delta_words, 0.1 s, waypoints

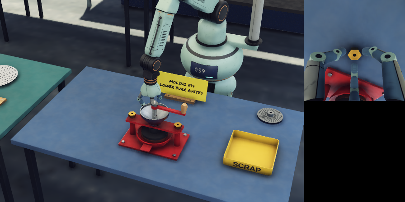R -6 1234 1717, 0 100 1, 93 0 -36, 42, tips 0 -30 146, 25 14 147, -25 14 147. Base. Camera 2047, 0 57 82, 100 0 0

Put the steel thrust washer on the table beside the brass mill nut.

R up 37 near 2 tipaway 0 open 3t500500500i502501500m499501500 B500500500
